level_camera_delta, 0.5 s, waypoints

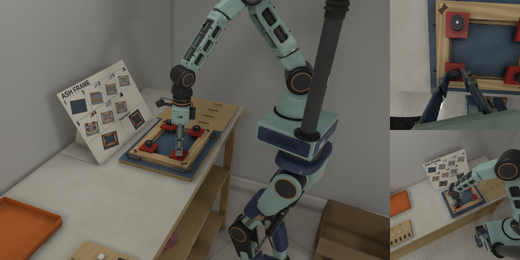R -33 704 1079, -2 100 -1, 5 1 100, 36. Base. Camera 772, 2 50 86, 100 -4 0

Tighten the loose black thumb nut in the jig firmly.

R501500500497625499489 B500500500
